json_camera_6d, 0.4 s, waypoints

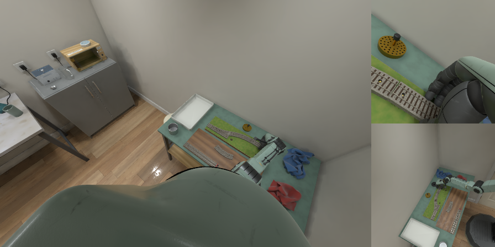R 559 159 987, -1 56 83, 63 -64 44, 34, tips 20 26 149, 31 79 150, 8 79 150, -13 52 67. Base. Camera 946, 0 -57 -82
{"arm": {"position": [0.559, 0.159, 0.987], "rotation": [-0.774, -0.527, 0.351, 0.633, -0.638, 0.439], "gripper": 0.034, "thumb": [0.020, 0.026, 0.149], "index": [0.031, 0.079, 0.150], "middle": [0.008, 0.079, 0.150], "ring": [-0.013, 0.052, 0.067]}, "base": [0.000, 0.000, 0.000]}

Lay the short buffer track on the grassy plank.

{"arm": {"position": [0.558, 0.161, 0.990], "rotation": [-0.774, -0.527, 0.351, 0.633, -0.638, 0.439], "gripper": 0.019, "thumb": [0.021, 0.036, 0.147], "index": [0.030, 0.075, 0.149], "middle": [0.008, 0.076, 0.149], "ring": [-0.013, 0.052, 0.067]}, "base": [0.000, 0.000, 0.000]}
